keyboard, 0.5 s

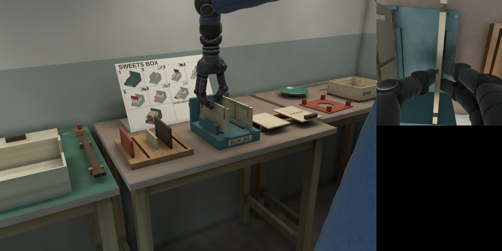R 74 325 1090, 0 100 0, -90 0 -44, 1, tips 0 -13 176, 15 10 178, -15 10 177. Base. Camera 467, -1 35 94, 100 4 0

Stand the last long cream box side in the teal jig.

> a8 f4 w4 i1 l1 x1
